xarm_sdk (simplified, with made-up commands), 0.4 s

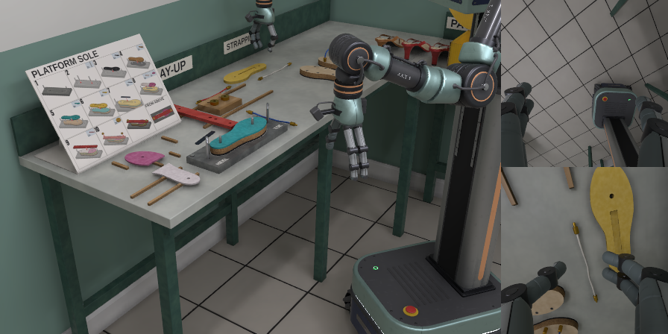R 368 -679 921, 1 -1 -100, 42 -91 2, 45, tips 0 -32 145, 12 30 147, -12 30 146. L 526 333 973, 0 0 -100, 0 -100 0, 126, tips 0 75 145, 12 -74 147, -12 -74 147. Base. Camera 1071 1406 1584, -26 -84 -47, -95 30 -2
right.set_servo_cartesian([368.0, -679.0, 920.6, 179.1, 0.1, 25.0])
right.set_gripper_position(306)
right.move_thumb(0.0, -32.0, 145.2)
right.move_index(11.5, 30.4, 146.5)
right.move_middle(-11.5, 30.4, 146.4)
left.set_servo_cartesian([526.0, 332.8, 972.5, 180.0, 0.1, 0.0])
left.set_gripper_position(850)
left.move_thumb(0.0, 75.1, 145.4)
left.move_index(11.5, -74.1, 146.5)
left.move_middle(-11.5, -74.1, 146.5)
base.move(0.0, 0.0, 0.0)

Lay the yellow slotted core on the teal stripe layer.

right.set_servo_cartesian([369.3, -679.1, 919.7, 179.2, 0.1, 25.0])
right.set_gripper_position(307)
right.move_thumb(0.0, -32.5, 145.8)
right.move_index(11.5, 30.0, 146.4)
right.move_middle(-11.5, 30.2, 146.5)
left.set_servo_cartesian([527.6, 332.3, 972.1, 180.0, 0.1, 0.0])
base.move(-30.4, -93.7, 5.1)
